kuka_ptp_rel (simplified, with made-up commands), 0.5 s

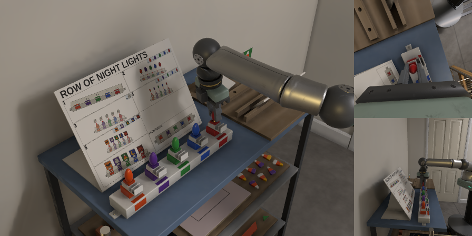R joints -34 79 -87 58 69 96 109, 686 40 964, -12 -13 -98, -73 69 0, 20. Torso joints 537. Base. Camera 493 1015 1703, 24 -76 -61, -95 -30 0

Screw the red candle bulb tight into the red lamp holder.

PTP_REL {A1 0.59, A2 0.32, A3 -0.42, A4 -0.69, A5 0.88, A6 1.18, A7 5.17}
GRIP(35.5)
